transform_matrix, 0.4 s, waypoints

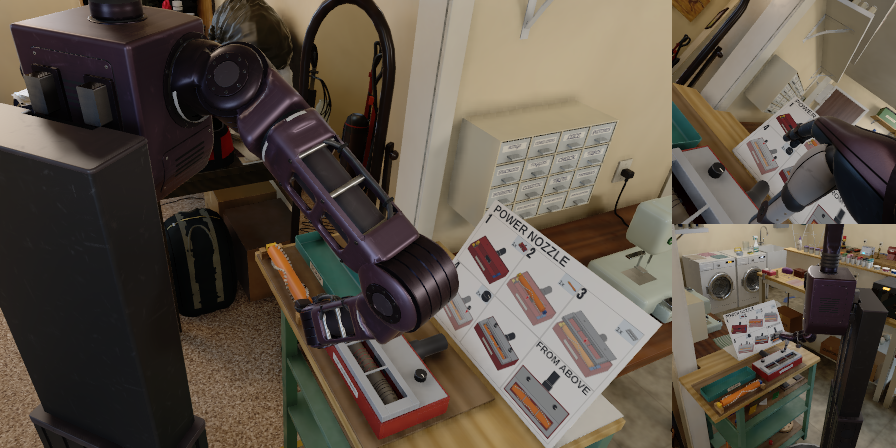R 233 -333 171, 49 -16 -86, 79 -34 51, 81, tips 13 -11 103, 20 89 104, 5 90 105, -8 34 56, -18 33 50. Base. Camera -481 -496 854, 78 29 -56, 37 -93 4
matrix: 0.375 0.788 0.487 0.233 0.926 -0.342 -0.160 -0.333 0.040 0.512 -0.858 0.171; gripper: 0.081; thumb: 0.013 -0.011 0.103; index: 0.020 0.089 0.104; middle: 0.005 0.090 0.105; ring: -0.008 0.034 0.056; little: -0.018 0.033 0.050
base: 0.000 0.000 0.000

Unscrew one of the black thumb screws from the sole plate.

matrix: 0.306 0.770 0.560 0.202 0.952 -0.249 -0.179 -0.327 0.002 0.588 -0.809 0.177; thumb: 0.013 -0.010 0.103; index: 0.019 0.089 0.104
